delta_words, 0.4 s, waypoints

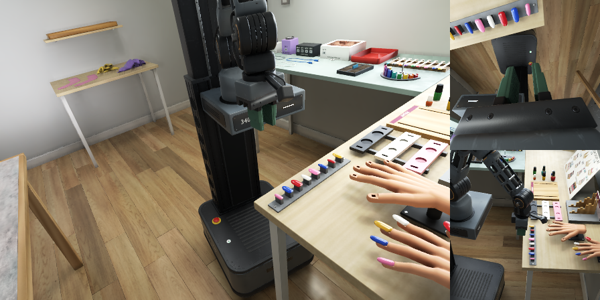R 47 271 558, 0 100 0, -84 0 -54, 24. Base. Camera 1271, -8 51 85, 99 15 0

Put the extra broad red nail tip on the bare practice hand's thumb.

R right 65 down 97 near 18 ccw 3 B500500500
